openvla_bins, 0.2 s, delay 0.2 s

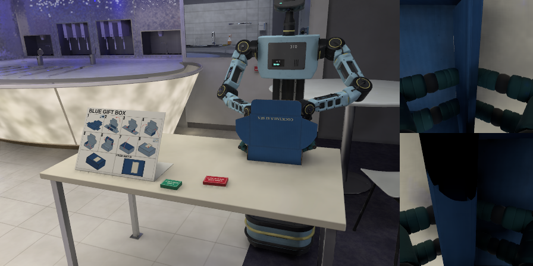R 257 108 1588, 2 95 32, 94 9 -32, 4, tips 19 -11 109, 19 10 108, -19 10 109, -19 -11 109. L 478 94 1499, 2 95 33, 95 9 -31, 8, tips 19 12 106, 19 -12 106, -19 -12 106, -19 12 103. Base. Camera 612, -4 -95 -32

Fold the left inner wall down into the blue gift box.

128 128 128 128 128 128 0 128 128 128 128 128 128 128 128 128 128 128 128 128 134 130 126 130 123 0 128 129 129 128 127 129 128 127 129 128 130 129 128 128 128
